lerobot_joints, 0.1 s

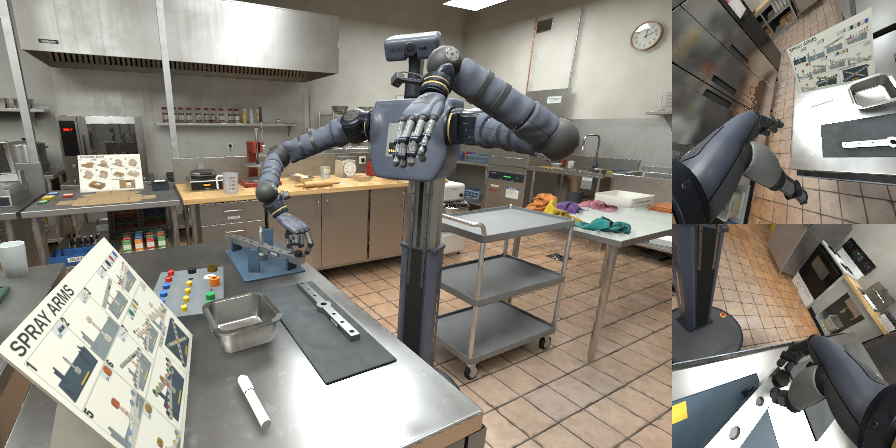R joints 49 58 -74 98 104 -63 -80, 414 -222 986, 0 0 -100, -28 96 0, 33, tips 15 23 124, 24 70 125, 6 71 126, -10 40 66, -21 39 59. L joints 80 49 -52 108 62 -97 47, 562 236 1327, 0 0 -100, -100 0 0, 96, tips 15 12 123, 21 -106 124, 4 -106 125, -13 -107 122, -28 -104 102. Torso joints 892. Base. Camera 1281 565 1392, -78 -57 -26, -59 81 1
{"right_j1.pos": 49.2, "right_j2.pos": 57.8, "right_j3.pos": -73.5, "right_j4.pos": 97.9, "right_j5.pos": 103.9, "right_j6.pos": -63.4, "right_j7.pos": -80.0, "right_grip.pos": 34, "right_thumb_x.pos": 15.2, "right_thumb_y.pos": 22.6, "right_thumb_z.pos": 124.4, "right_index_x.pos": 24.0, "right_index_y.pos": 70.3, "right_index_z.pos": 125.1, "right_middle_x.pos": 6.1, "right_middle_y.pos": 71.1, "right_middle_z.pos": 125.5, "right_ring_x.pos": -10.0, "right_ring_y.pos": 39.8, "right_ring_z.pos": 66.3, "right_little_x.pos": -21.3, "right_little_y.pos": 38.9, "right_little_z.pos": 59.3, "left_j1.pos": 79.7, "left_j2.pos": 49.2, "left_j3.pos": -52.2, "left_j4.pos": 107.7, "left_j5.pos": 62.1, "left_j6.pos": -97.1, "left_j7.pos": 46.8, "left_grip.pos": 100, "left_thumb_x.pos": 15.1, "left_thumb_y.pos": 12.0, "left_thumb_z.pos": 123.1, "left_index_x.pos": 21.1, "left_index_y.pos": -105.7, "left_index_z.pos": 124.2, "left_middle_x.pos": 4.0, "left_middle_y.pos": -106.2, "left_middle_z.pos": 125.3, "left_ring_x.pos": -12.5, "left_ring_y.pos": -106.9, "left_ring_z.pos": 121.5, "left_little_x.pos": -28.1, "left_little_y.pos": -104.4, "left_little_z.pos": 102.2, "t1.pos": 892.1, "forward.pos": 0.0, "left.pos": 0.0, "turn_left.pos": 0.0}

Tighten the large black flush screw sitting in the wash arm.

{"right_j1.pos": 53.9, "right_j2.pos": 51.1, "right_j3.pos": -76.5, "right_j4.pos": 91.2, "right_j5.pos": 104.9, "right_j6.pos": -78.4, "right_j7.pos": -98.6, "right_grip.pos": 34, "right_thumb_x.pos": 15.3, "right_thumb_y.pos": 23.3, "right_thumb_z.pos": 124.4, "right_index_x.pos": 24.0, "right_index_y.pos": 69.5, "right_index_z.pos": 125.1, "right_middle_x.pos": 6.1, "right_middle_y.pos": 71.0, "right_middle_z.pos": 125.5, "right_ring_x.pos": -10.0, "right_ring_y.pos": 39.9, "right_ring_z.pos": 66.5, "right_little_x.pos": -20.9, "right_little_y.pos": 39.0, "right_little_z.pos": 58.6, "left_j1.pos": 79.7, "left_j2.pos": 49.2, "left_j3.pos": -52.2, "left_j4.pos": 107.8, "left_j5.pos": 62.1, "left_j6.pos": -97.1, "left_j7.pos": 46.8, "left_grip.pos": 100, "left_thumb_x.pos": 15.1, "left_thumb_y.pos": 12.0, "left_thumb_z.pos": 123.1, "left_index_x.pos": 21.1, "left_index_y.pos": -105.7, "left_index_z.pos": 124.2, "left_middle_x.pos": 4.0, "left_middle_y.pos": -106.2, "left_middle_z.pos": 125.3, "left_ring_x.pos": -12.5, "left_ring_y.pos": -106.9, "left_ring_z.pos": 121.5, "left_little_x.pos": -28.1, "left_little_y.pos": -104.4, "left_little_z.pos": 102.2, "t1.pos": 892.6, "forward.pos": 0.0, "left.pos": 0.0, "turn_left.pos": 0.0}
